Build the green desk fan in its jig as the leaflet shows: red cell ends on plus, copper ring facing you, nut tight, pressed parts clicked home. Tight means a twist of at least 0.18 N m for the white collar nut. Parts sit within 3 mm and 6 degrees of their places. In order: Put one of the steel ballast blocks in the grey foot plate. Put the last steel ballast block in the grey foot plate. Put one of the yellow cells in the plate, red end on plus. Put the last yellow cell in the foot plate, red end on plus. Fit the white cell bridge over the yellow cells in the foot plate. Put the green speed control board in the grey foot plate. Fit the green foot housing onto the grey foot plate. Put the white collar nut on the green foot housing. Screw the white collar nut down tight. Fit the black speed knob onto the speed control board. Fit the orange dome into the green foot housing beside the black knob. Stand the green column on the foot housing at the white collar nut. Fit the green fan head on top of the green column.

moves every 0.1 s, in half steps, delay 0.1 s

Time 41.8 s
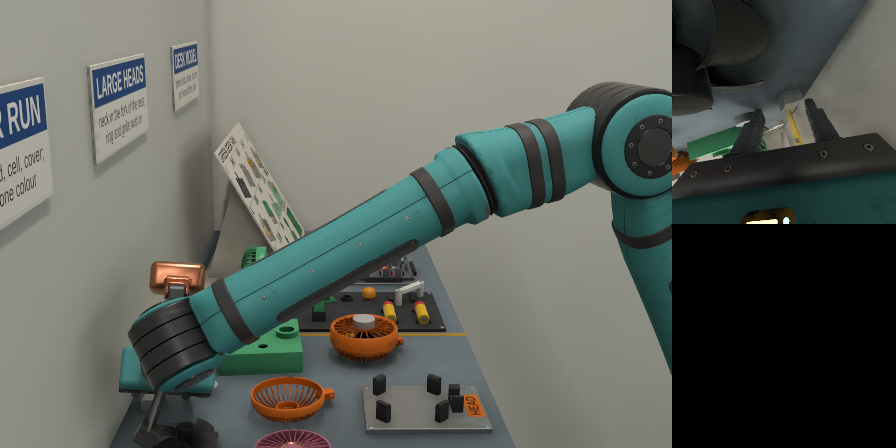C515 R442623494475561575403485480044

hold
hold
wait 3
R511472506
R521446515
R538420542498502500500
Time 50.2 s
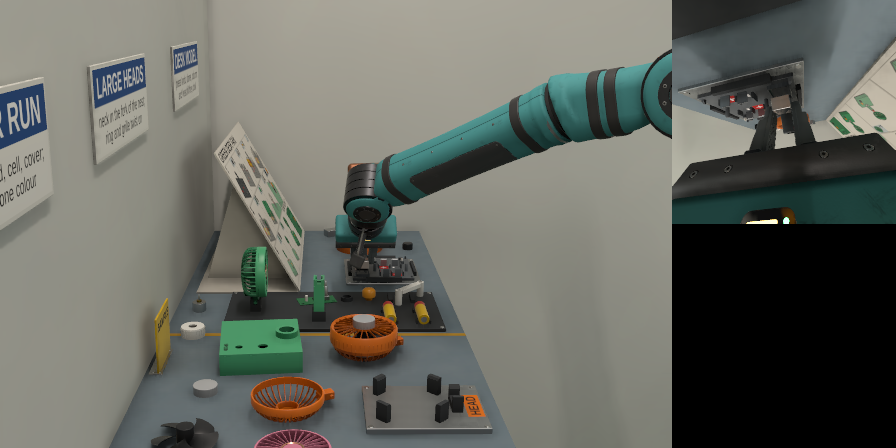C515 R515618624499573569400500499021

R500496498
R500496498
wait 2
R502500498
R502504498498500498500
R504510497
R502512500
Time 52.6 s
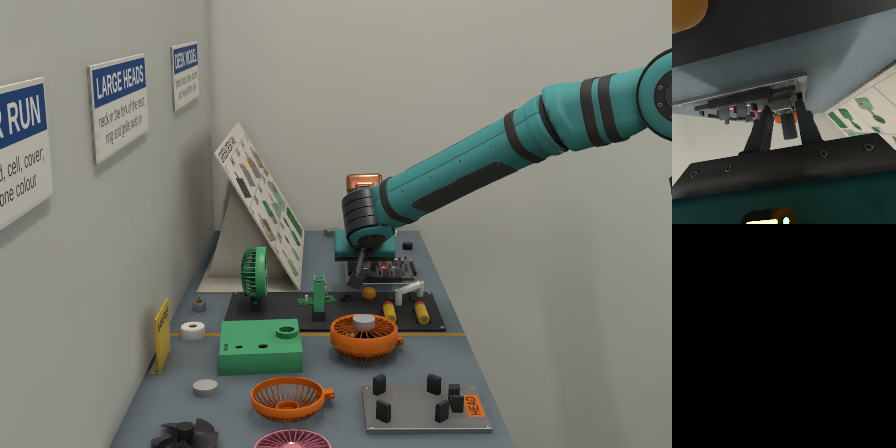C515 R515621624500563578400501499030

R494406525498492500500
R489406551494482499500
R484430570489470498503
R483452574486462499508
R482470570486456499500
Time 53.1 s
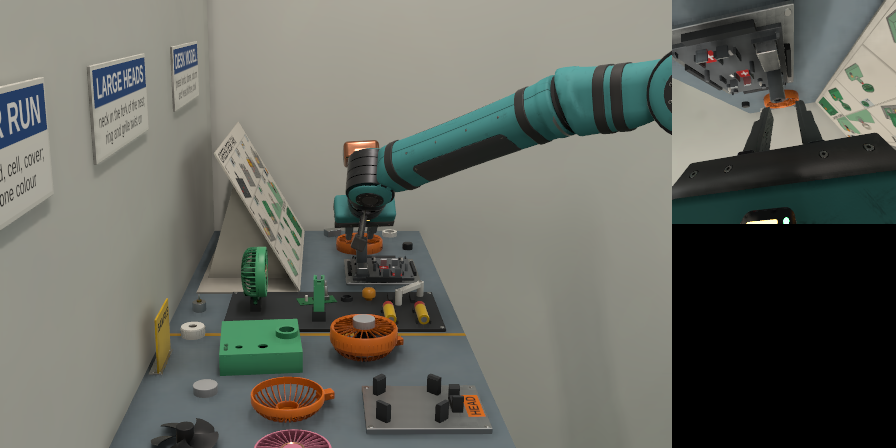C515 R513606632493566575401502490038

R481478566485452497508
R483482564487450496500
R483486564487450494510
R483486564487452494500
R483488564487452494509
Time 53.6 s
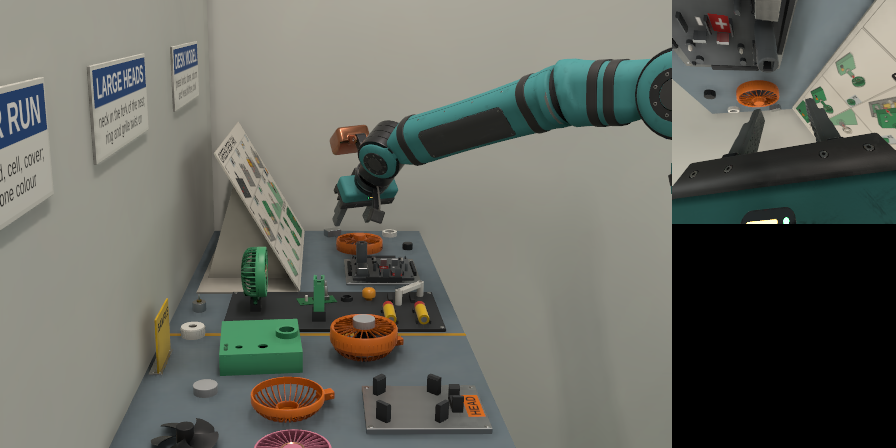C515 R509603645473574562409502459056

R483492562486452492500
R485492562488450492507
R485494562488450490500
R485494562490450490505
R486494561490450490500
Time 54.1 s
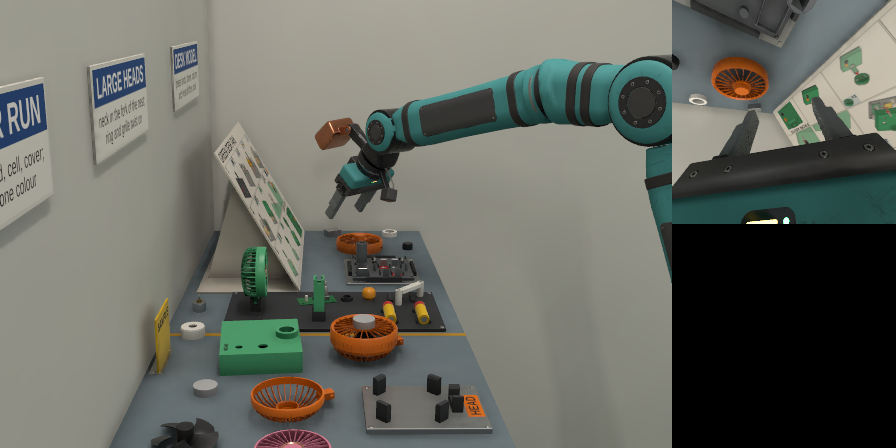C515 R506602659460581542429502429077

R486496559492450489500
R488496561492450487500
R488498561492452487500
R489500563493452485500
R489502563494452487500
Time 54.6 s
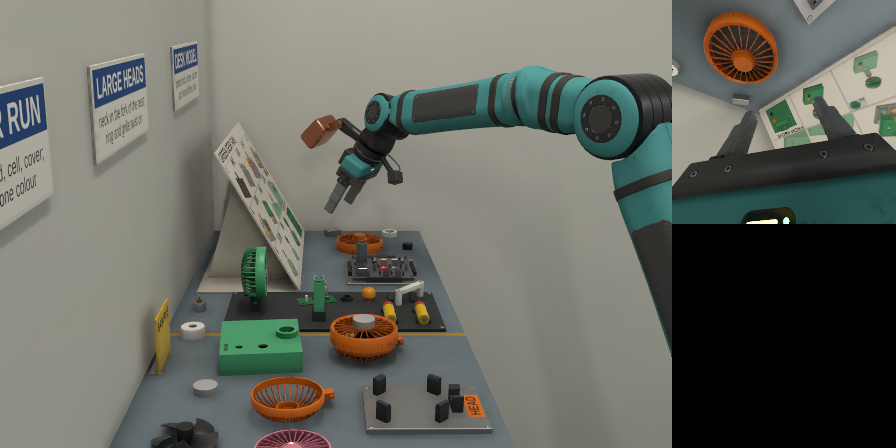C515 R503602670457586525454502411077

R489502563495452485500
R491504565495452485500
R491510573497454484500
R490518579498456486500
R490538571498468490500
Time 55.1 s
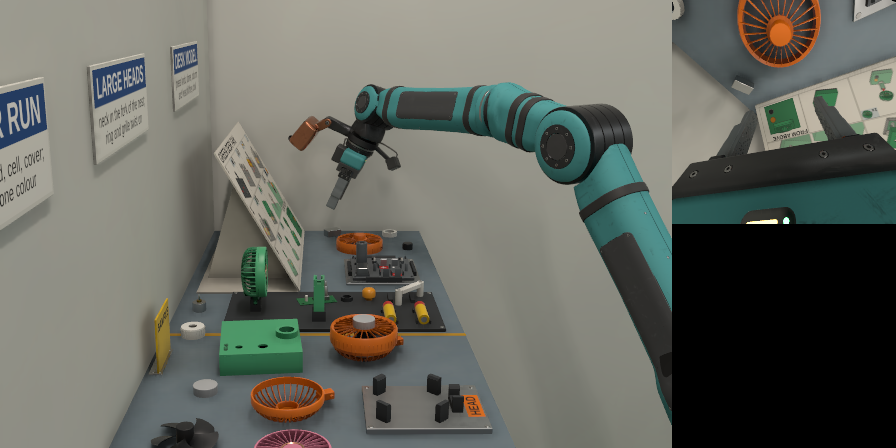C515 R501603683461591509485503401077

R493554554499480494500
R495546527
R498526511
hold
hold
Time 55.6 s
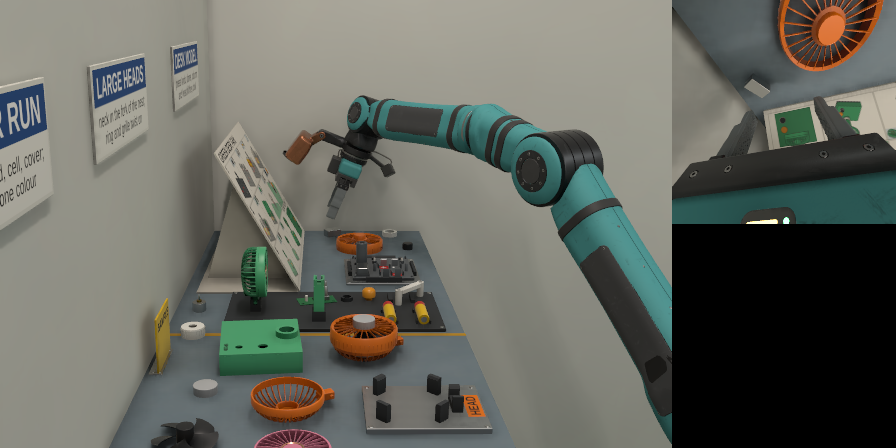C515 R500611692463593503497502400077

hold
R495520509501500508500
R491540520502500514500
R491560528501500518500
R493562530501500518500
R498552521
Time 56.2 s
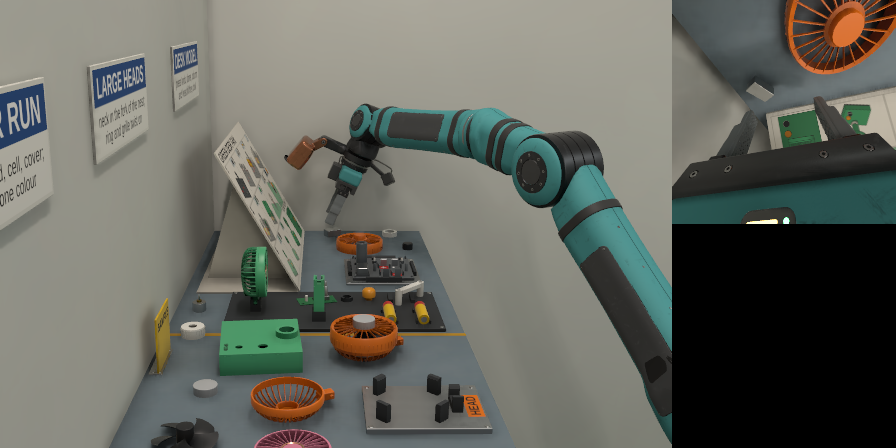C515 R499616695458591504496503400077

R502540514
R503522506
hold
hold
R500496498500500502460
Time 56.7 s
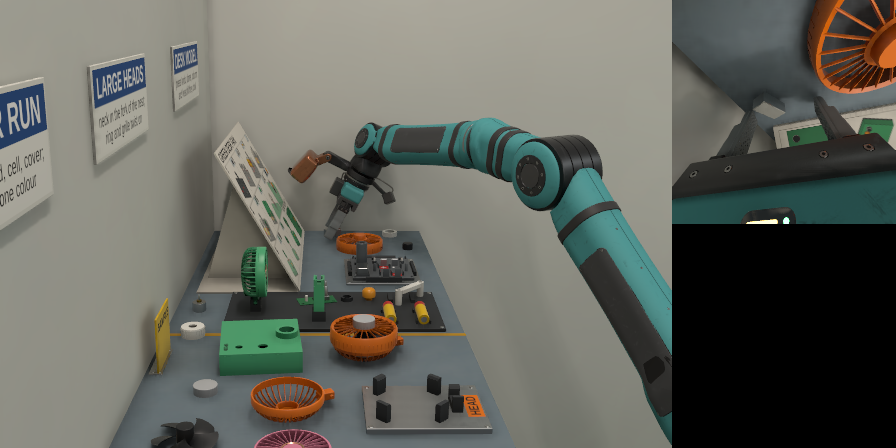C515 R498625698453588504496503400077

R500496498500500502460
R500496498500500500460
R501496496500500500464
hold
hold
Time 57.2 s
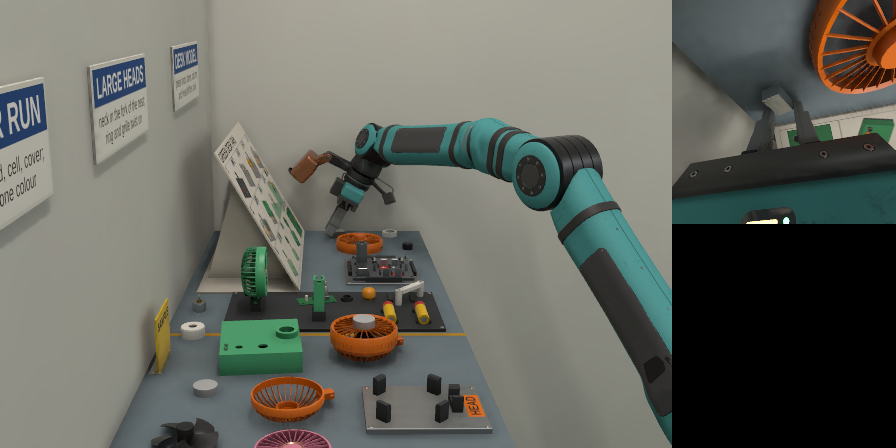C515 R498625698453588504496503400022

hold
hold
R499468492500502500492
R497438484500506500500
R500406476500520498500
R505396469502534498500
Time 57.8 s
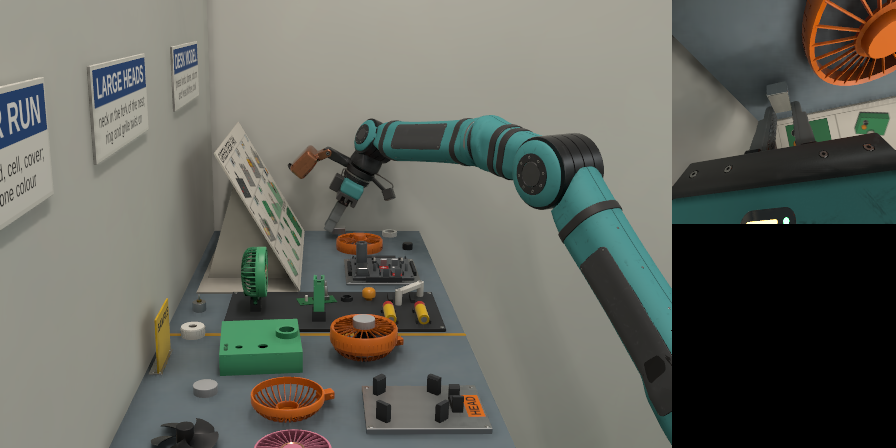C515 R498618696453588505493502400021

R510404464499544496500
R513414459499548496500
R514428455499550496500
R516436451499550496500
R517442444499552496500
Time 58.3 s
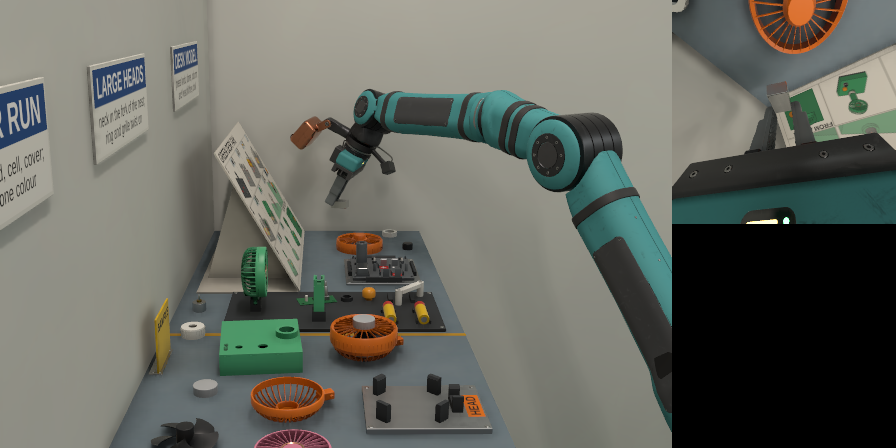C515 R500604690458589517466502406021

R520448440497552496500
R523458433497552496500
R524466429497552496500
R526474426497550496500
R525482422497550496500
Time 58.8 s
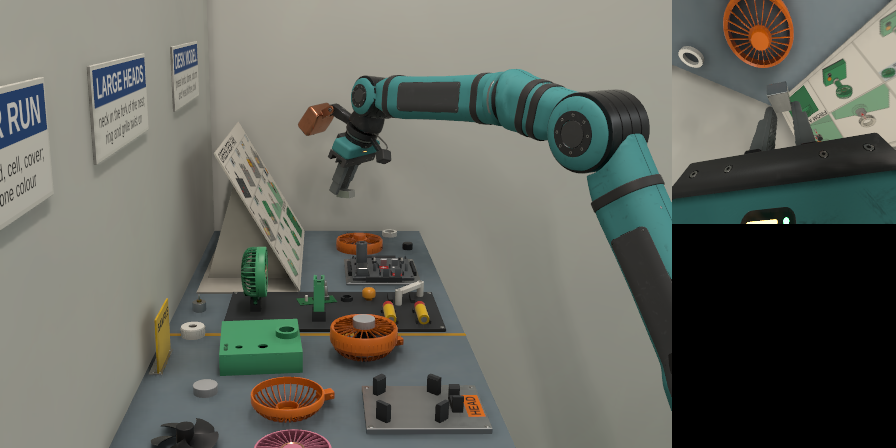C515 R504595678469591528435502424021

R525492422497550496500
R527502422495552497500
R525510424495552497500
R525520424495552497500
R524530429496552499500
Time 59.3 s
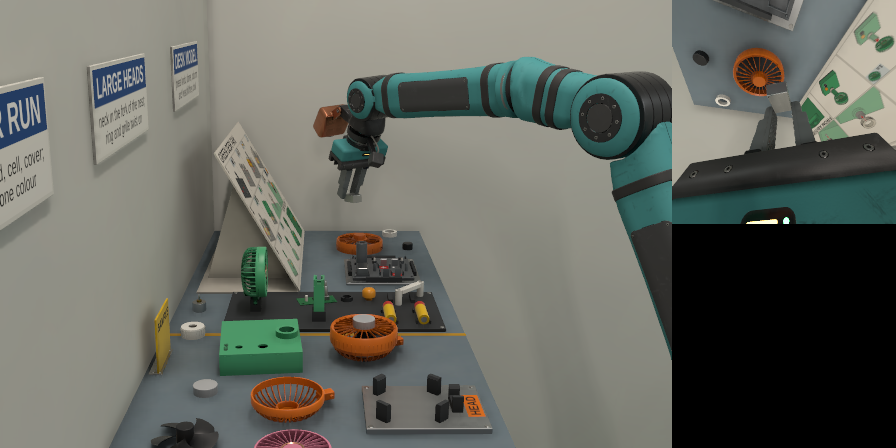C515 R509596663483592535412501453021

R522538431496550499500
R524548439496550499500
R520556444496550499500
R518570450496548499500
R515580457496542499500
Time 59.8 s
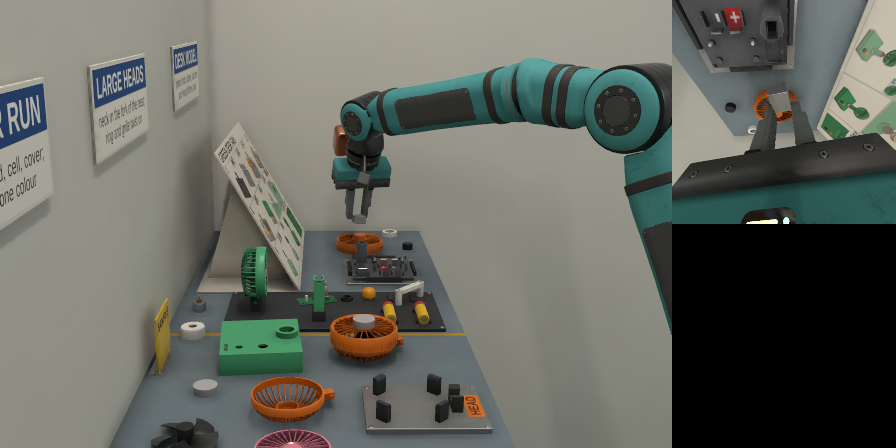C515 R513604652494593536402501483021

R511582468496530499500
R506574479
R504550487
R503526493500502500500
hold
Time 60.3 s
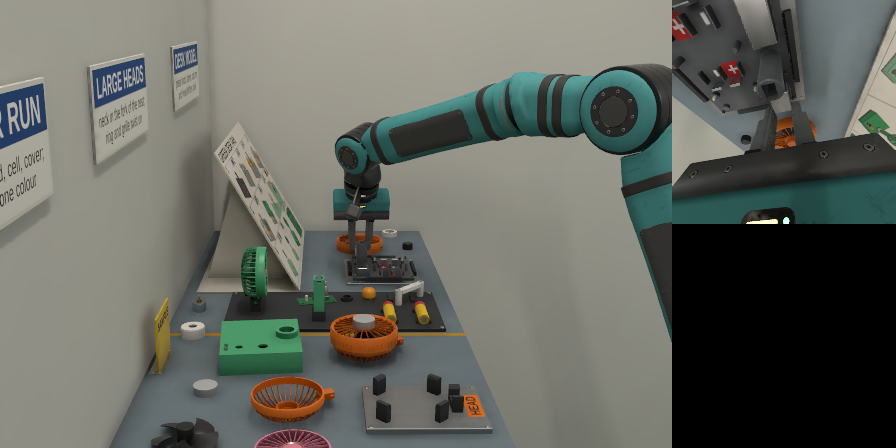C515 R515619647501594535400501499021

hold
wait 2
R500500498500498502500
R500502498
R500508498
R502508498
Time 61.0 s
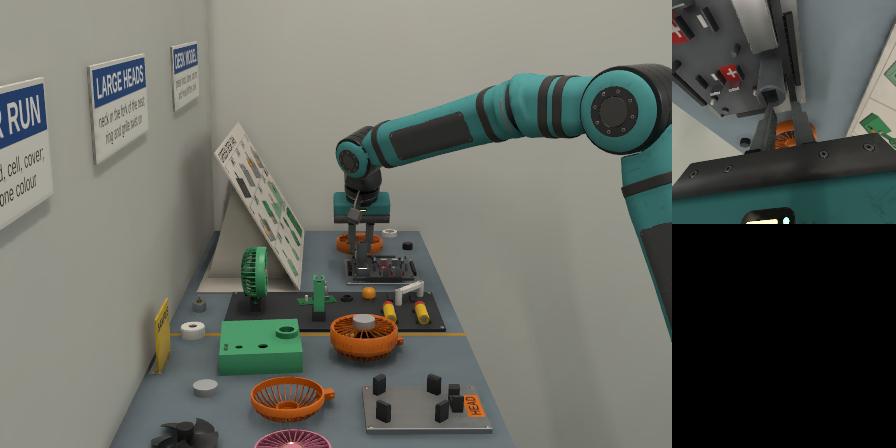C515 R515620647500594535400500498021

R500506502502500502500
R501502506
R501498506508500501500
R500496502516500499500
R499496496522500500500
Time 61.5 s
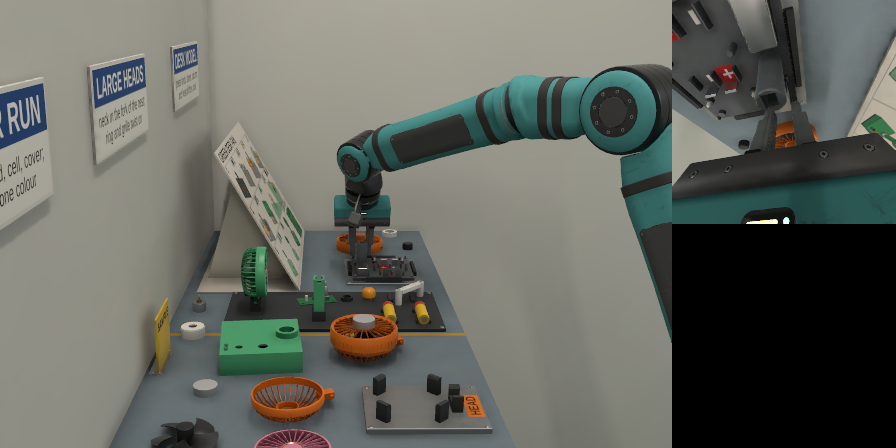C515 R515622648500592538400500498021

R499496494527500501500
hold
hold
hold
hold
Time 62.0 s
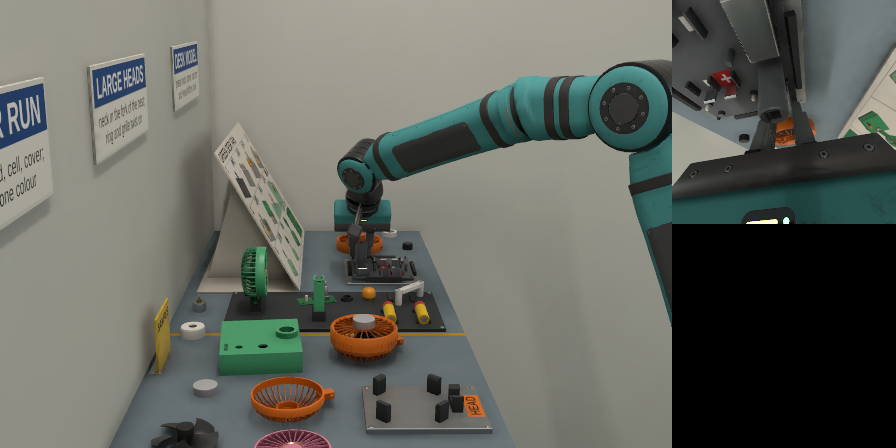C515 R515622648499587548400500498021

hold
R502496498500500500510
R502490498500500500509
R503462493
R505432483500496500500
R511416457502484500500
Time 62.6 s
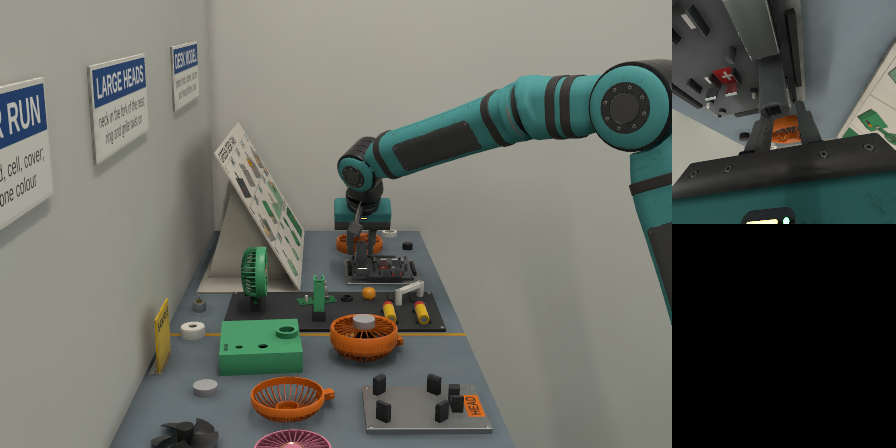C515 R515620647499588548400500498030

R516420432504472501505
R518440418506460501500
R518456418508454501508
R516470420506450501500
R515478422507450503510
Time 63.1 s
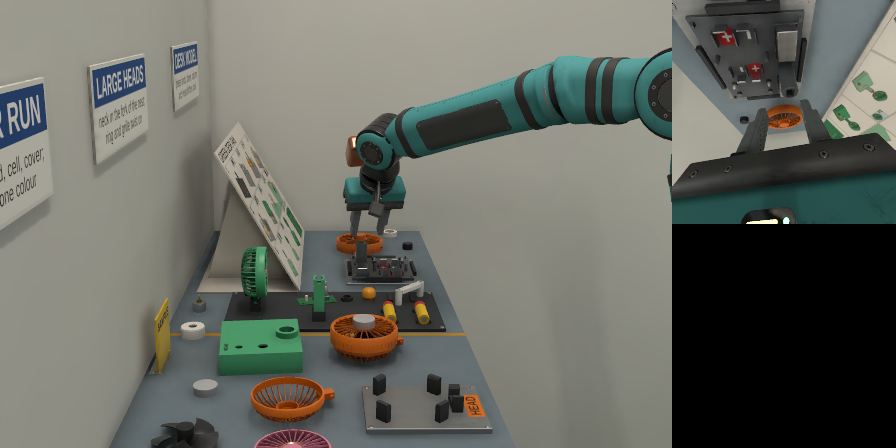C515 R518607635488586550403500477043

R514480420507448503500
R516484420507450505511
R516486420507448505500
R516490418505450505509
R516492418505450505500
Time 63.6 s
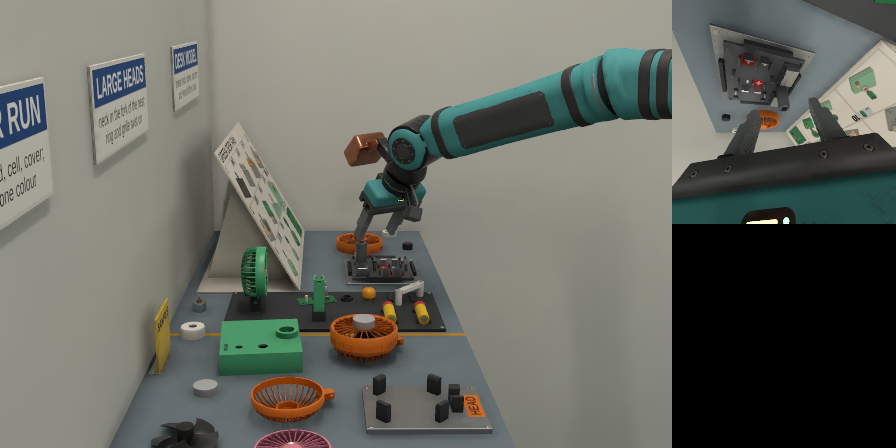C515 R521604618468583546418500442073

R516494418505450505507
R516496418505448505500
R516496416505448505503
R518498416503448506500
R517500414503450508500
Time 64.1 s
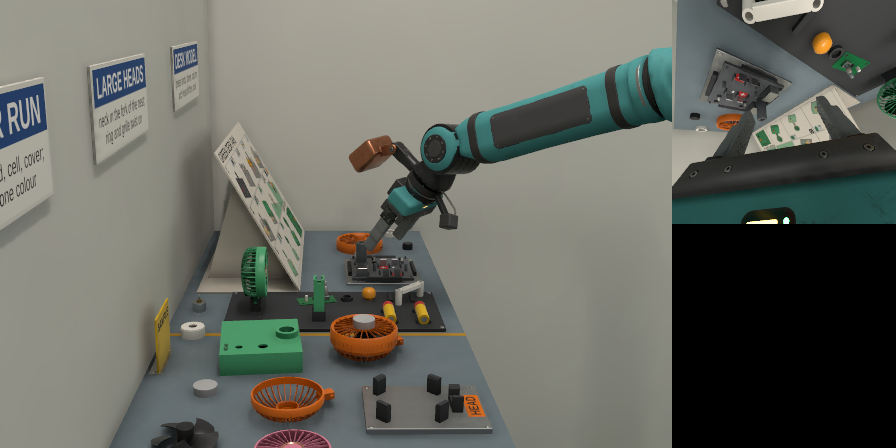C515 R524603602451580535442500418083

R518502416503450508500
R517504414503448508500
R520508415501448508500
R520510415501448508500
R519514413501450508500
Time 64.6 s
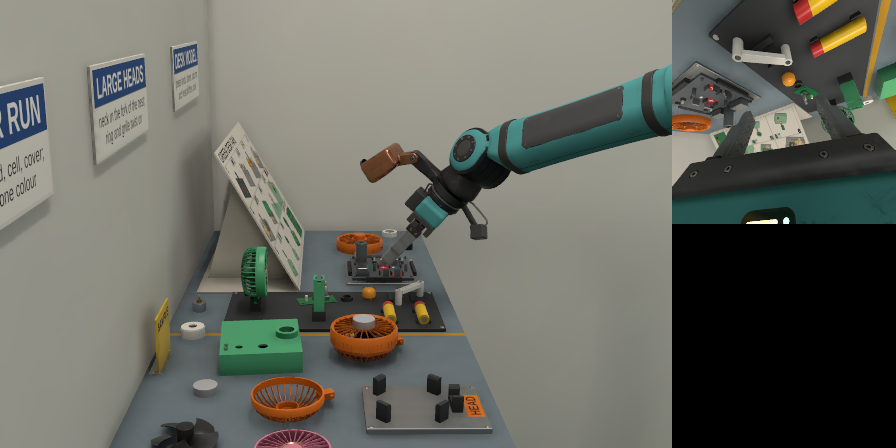C515 R527605586438577517473500404083

R520518409501452506500
R522526409501458506500
R523534413499468504500
R517526436498480502500
hold
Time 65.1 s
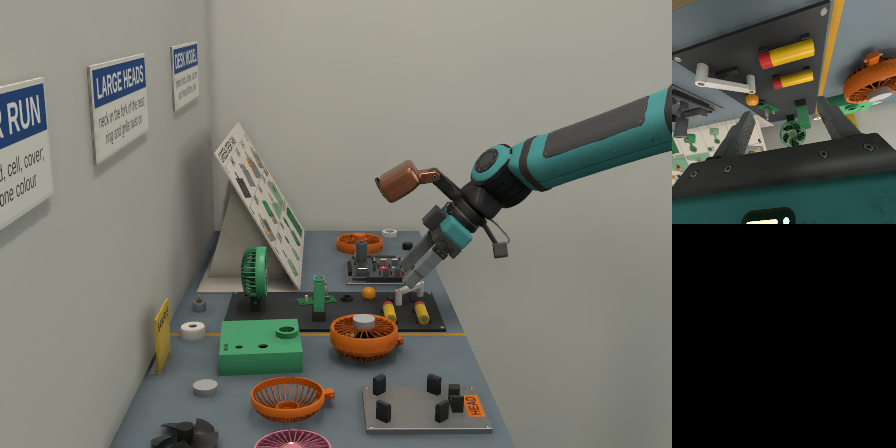C515 R531610569433574501499500400083

hold
R501500496
hold
hold
R482508499500500510500
R461518499500500520500
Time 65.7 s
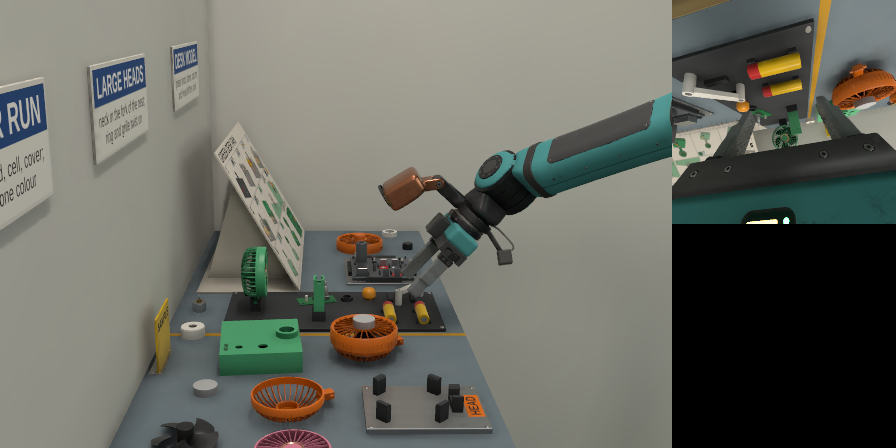C515 R532611568433574499501500400083

R447530499501500528500
R447536499501500530500
R463538498
R482538499500500514500
R494528499
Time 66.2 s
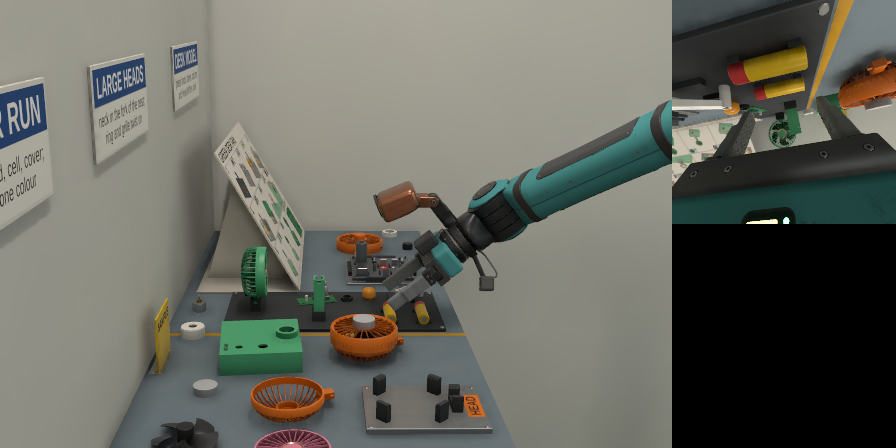C515 R523617568422563499501500400083

hold
hold
R502500498500500500474
hold
hold
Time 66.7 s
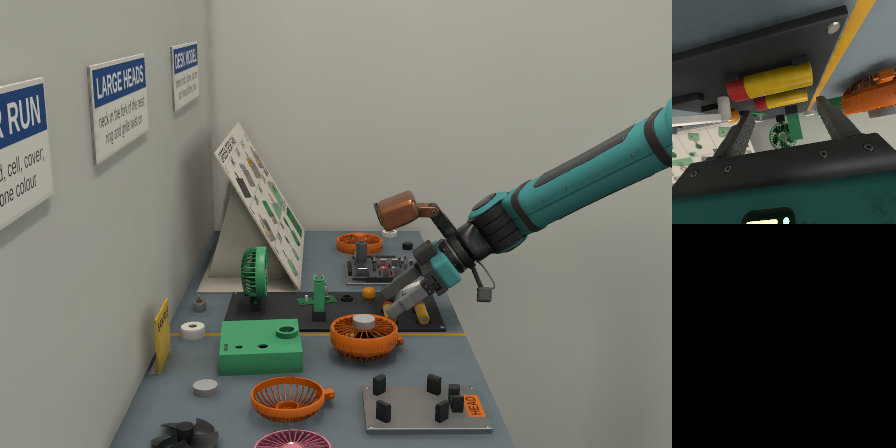C515 R522620568421561499501500400064

hold
hold
R502498500500500500493
R502498500500500500504
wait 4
R502472498
R501446504
R503422526
R504418556
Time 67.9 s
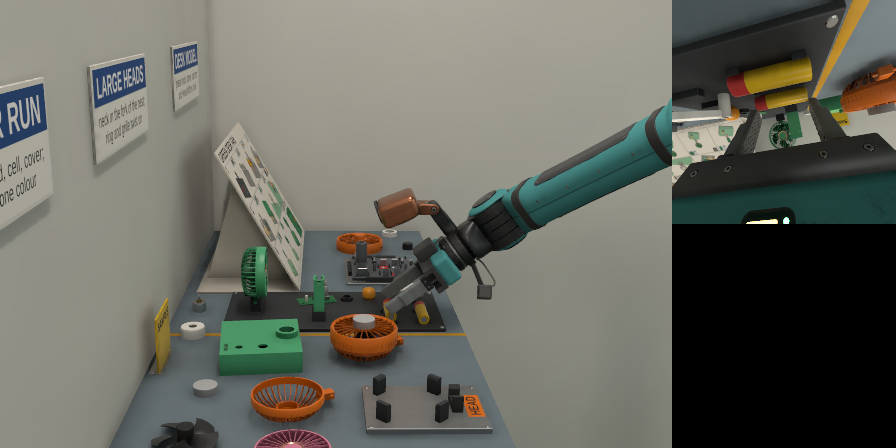C515 R523618568421561499501500400064

R506434590
R506454615
R507472629
R508484635
R508490637
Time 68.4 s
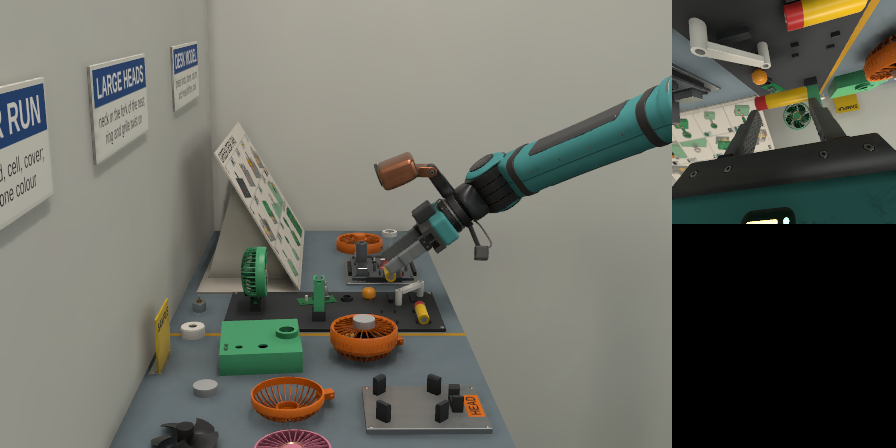C515 R523606587421561499501500400064

R508496637502502500500
R508502637
R508510635502500500500
R506518625
R505526609
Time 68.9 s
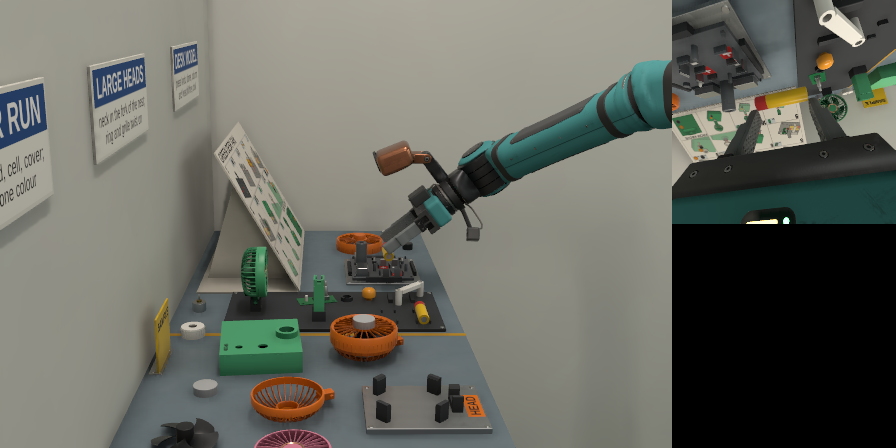C515 R524606614421562499501500400064

R504534579
R502540548
R502532522
hold
hold
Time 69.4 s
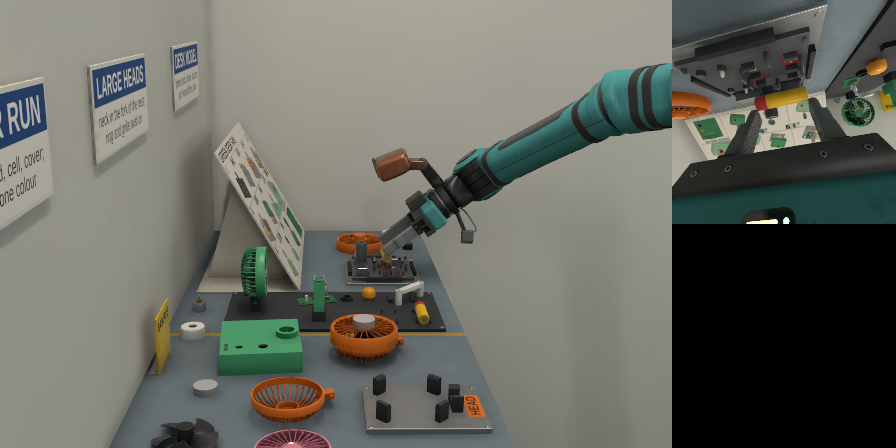C515 R525613627421562499501500400064

hold
hold
R500500498
R500504498500502500500
R499508496
R499510496
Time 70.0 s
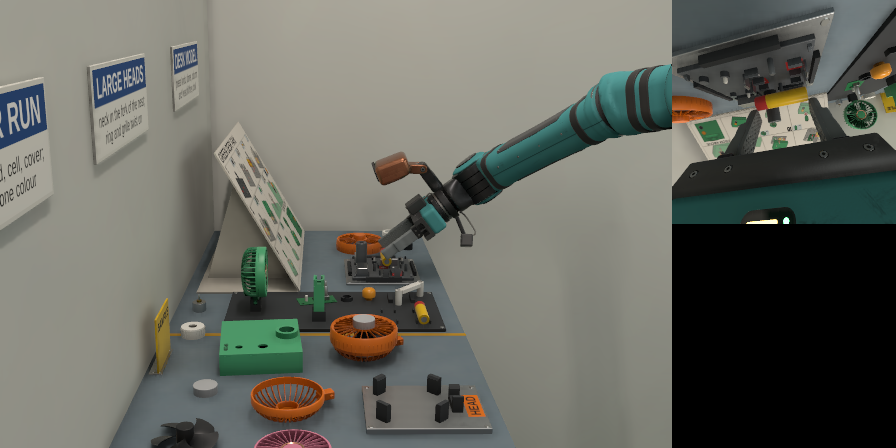C515 R525614627421562500501501400064

R501510496
R502510498
R502510498
R500510498
R500512498
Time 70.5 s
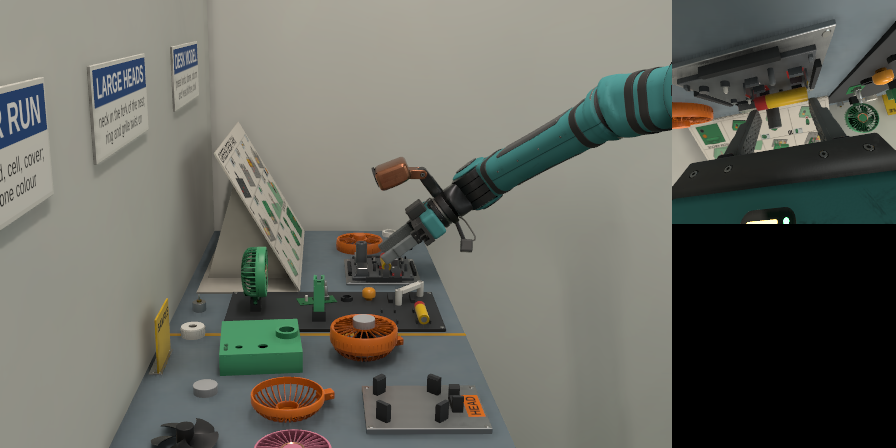C515 R525617627421562500500500400064

R500514498
R500516498
R500516498
R500514498
hold
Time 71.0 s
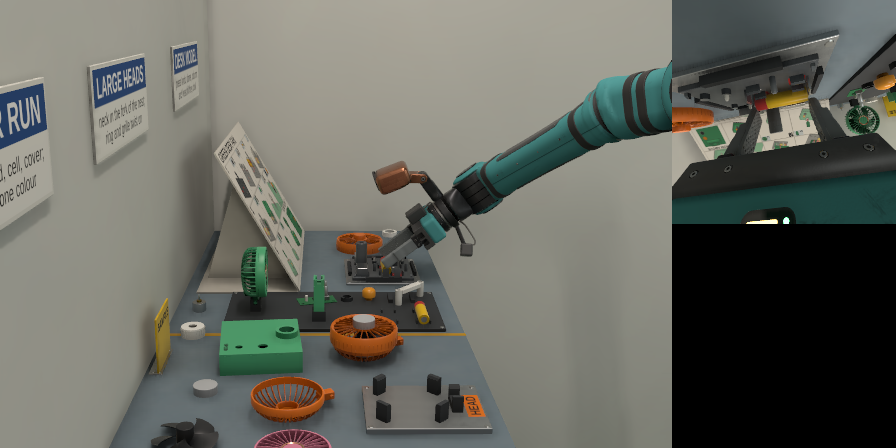C515 R525619627421561500500501400064

hold
hold
R502502498
R502498498500500500510
R502496498500500500509
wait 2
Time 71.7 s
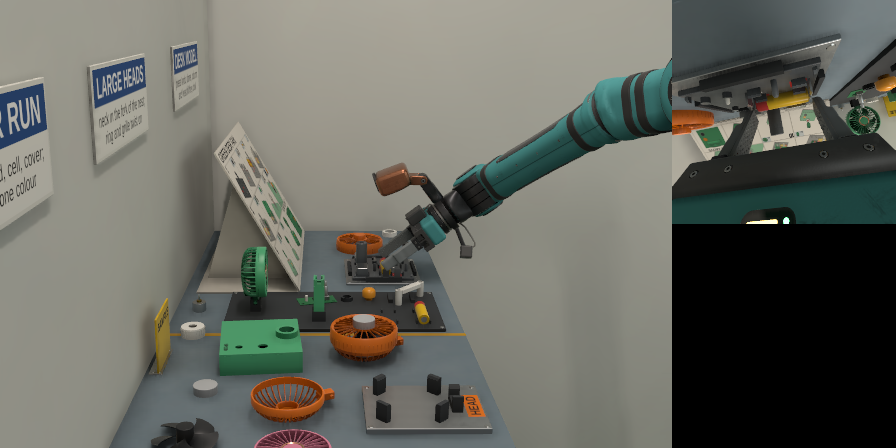C515 R525619627421561500500500400073

R501490496
R503468491
R505444481
R519436448501500496500
R533448413501500492505
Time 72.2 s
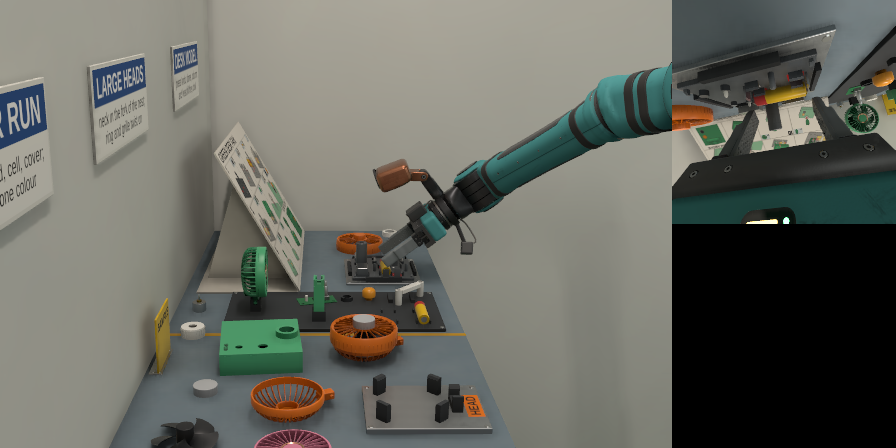C515 R525616626421561500500500400073

R545468384500500488500
R550486371499500484504
R552498367501500484500
R553506365501500482500
R553510365501500482500
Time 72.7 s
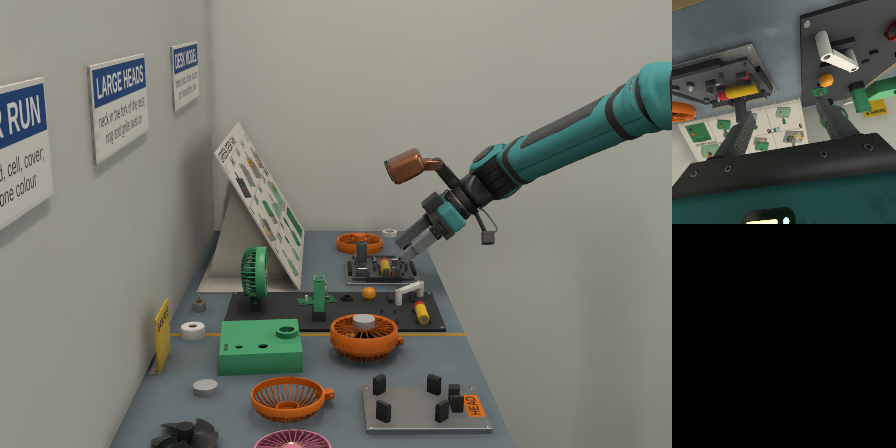C515 R534610604426568500500501400082

R553510365499500482500
R552512367499498482500
R550512371499498484500
R547510384500498486500
R539506400
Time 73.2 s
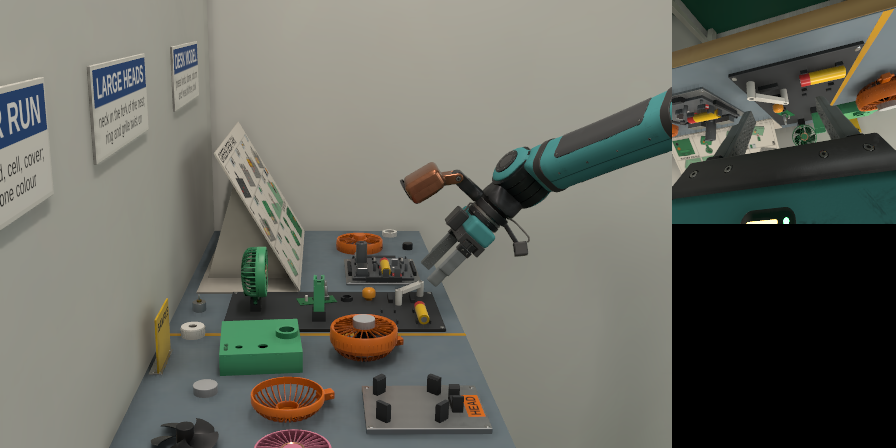C515 R543612581434575500500501400082

R529502432499500494500
hold
hold
hold
hold
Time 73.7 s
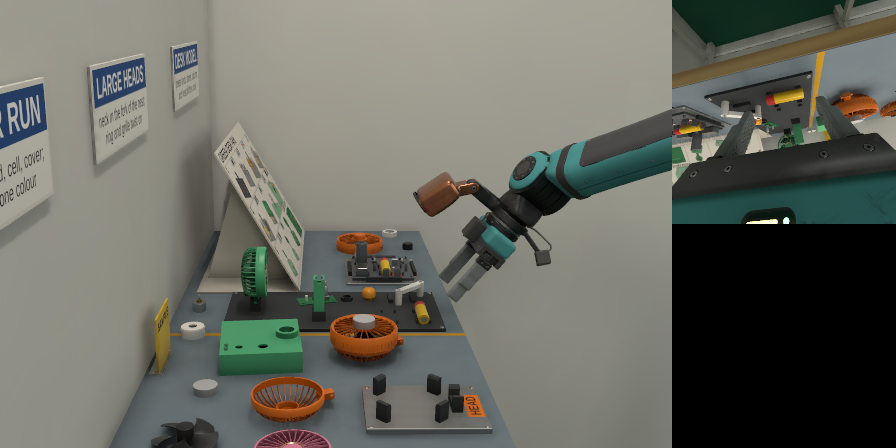C515 R548613568437578500500500400082

hold
R480508500500500510500
R459518499500500520500
R443528498499500529500
R445534500501500530500
R461536499500500522500
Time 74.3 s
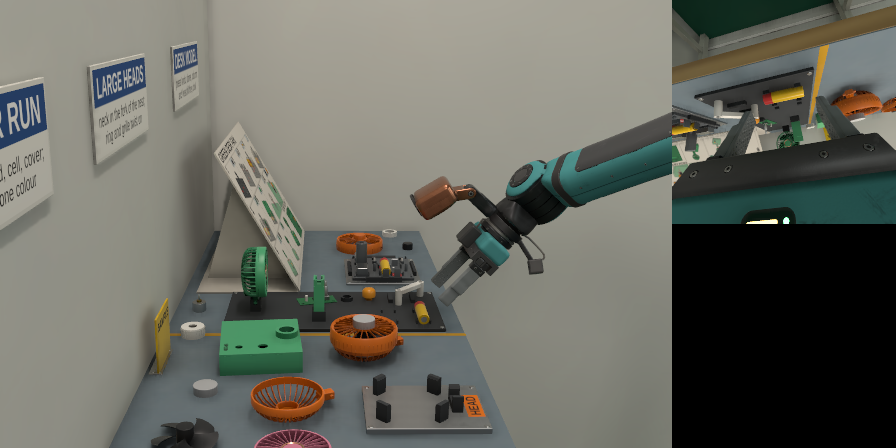C515 R543615568431573499501500400082

R480538500
R494528499
R500516498500500502500
hold
R502500498500500500475
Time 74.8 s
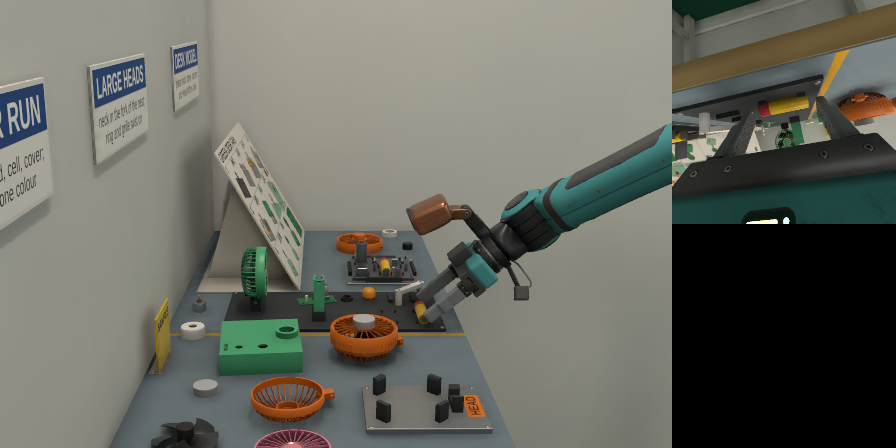C515 R538622568425566499501500400082

hold
hold
hold
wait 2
R499472508500504500504
R498448521502510498500
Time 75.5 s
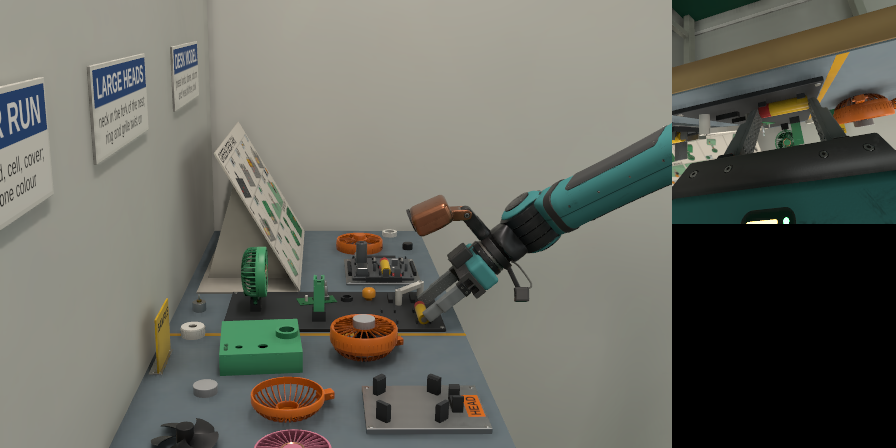C515 R539622568425566499501500400064

R495440541501530492500
R496450556500550486500
R496468560497564482500
R500478555497568482500
R500482549495564485500
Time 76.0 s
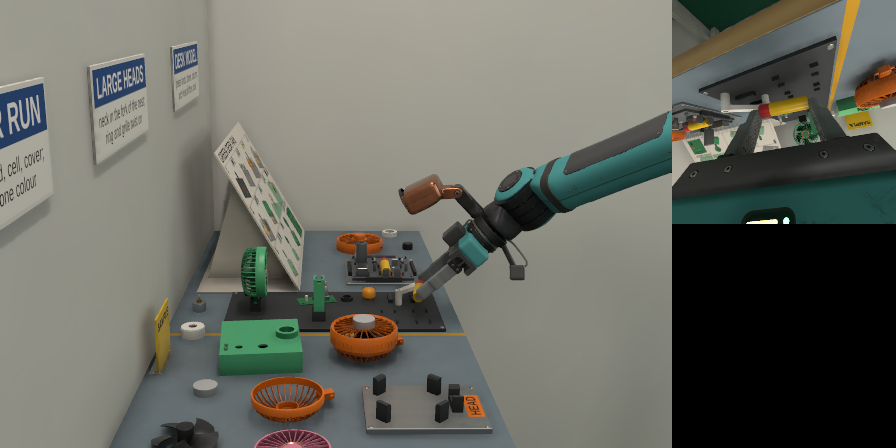C515 R538614575431571514480499402064

R501486542496560487500
R501488540496558489500
R501490538494558489500
R503490538492560487500
R503490540490564488500
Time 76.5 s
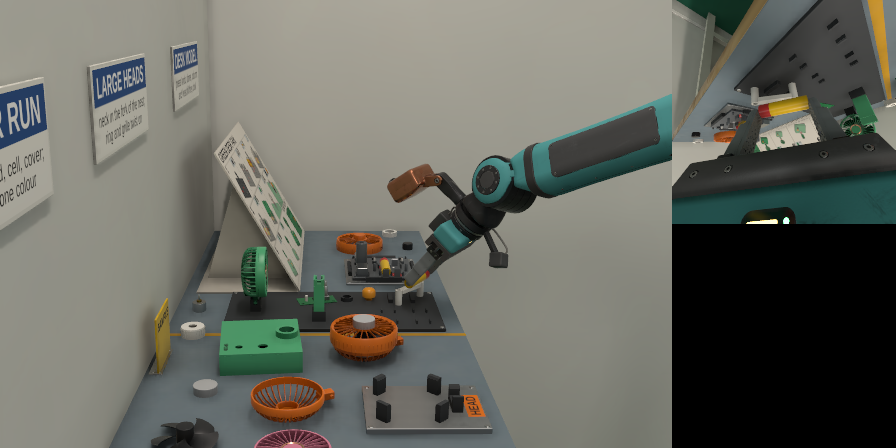C515 R538612584448578536442500418064

R503490542488570488500
R504490544486574488500
R504490544484576491500
R504490544482576491500
R503492542483576493500
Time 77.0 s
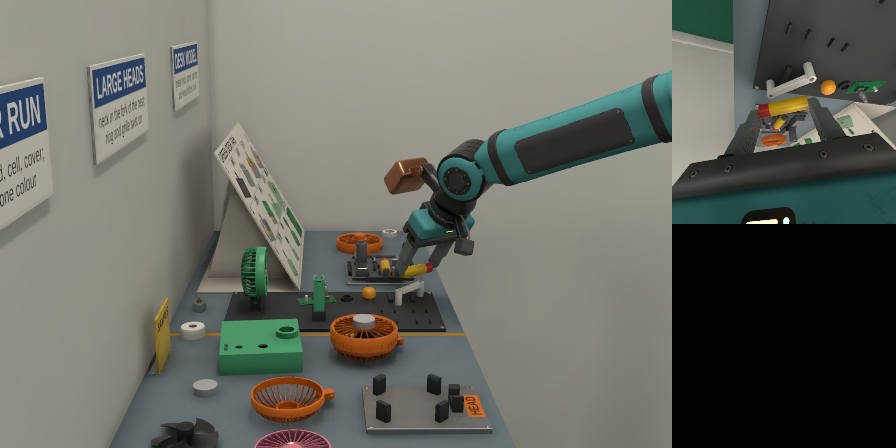C515 R538611592474585546412499452064

R503492540481576495500
R503492538481576497500
R503492538480576500500
R500494536480576500500
R498494537480574502500
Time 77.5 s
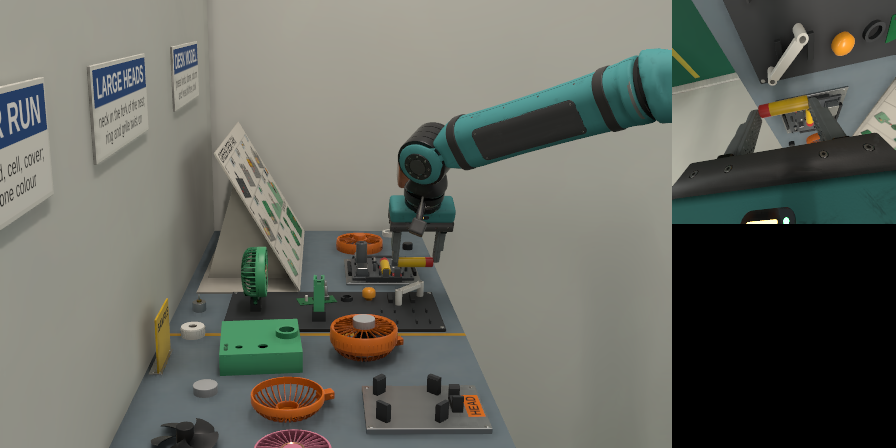C515 R538610601502592540400499507064

R496496535481574505500
R496494535481574507500
R496496535481576509500
R494496536484574511500
R492496536484574513500
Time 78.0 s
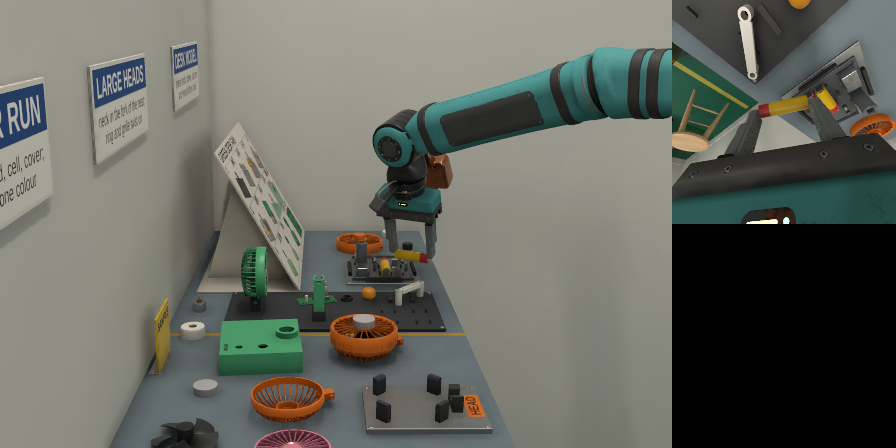C515 R537609608514596522417499555064

R492496536486574515500
R490496536487574517500
R491498538489576516500
R489498539491574518500
R489502541493574517500
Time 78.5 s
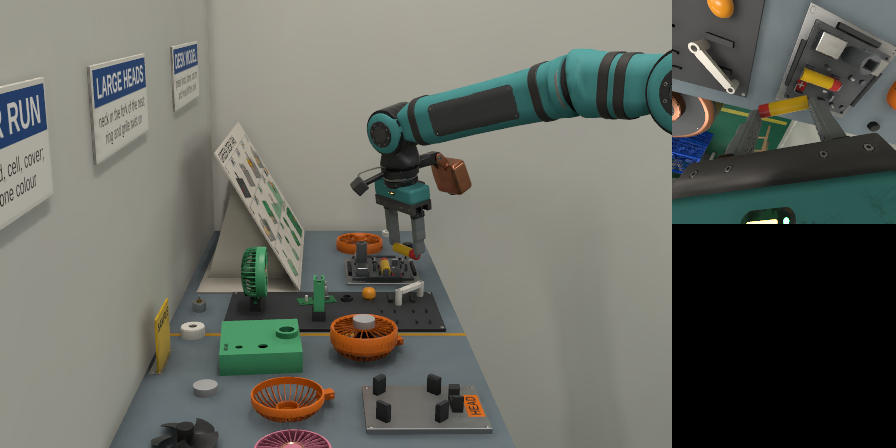C515 R536609615512599508450499586064

R486502547495570519500
R485510551497564517500
R486522549498546513500
R490534536499528508500
R496530521
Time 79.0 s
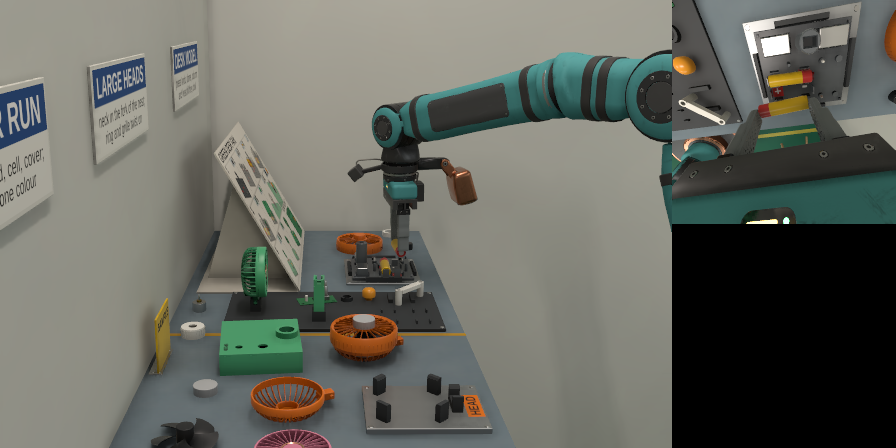C515 R533611624502600501494499600064

hold
hold
R500498498
hold
R500498498500502500500
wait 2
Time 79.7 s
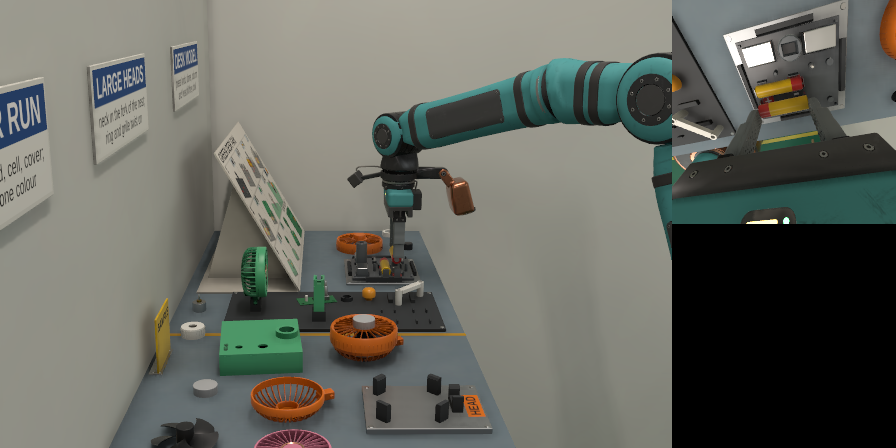C515 R532615627500600501500499600064

hold
R502500498
R503504495
R505508495
R505510495
R504510497
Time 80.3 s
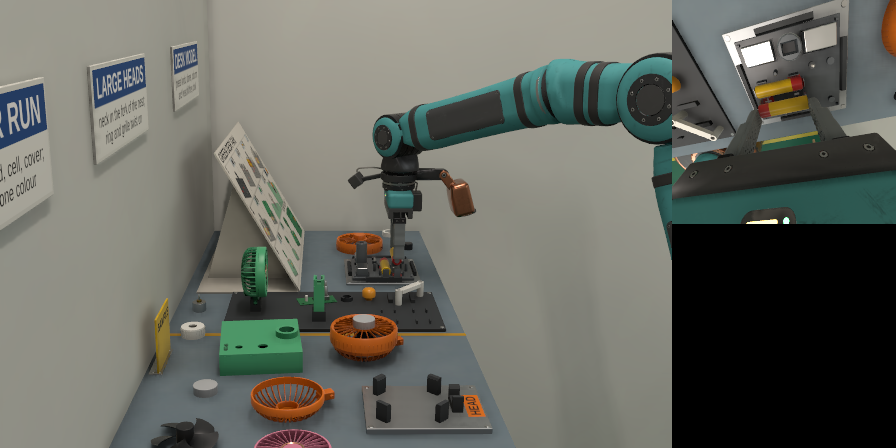C515 R532616627500600501500499600064

R502510498
R500510498
R500512498
R500512498
R502512498
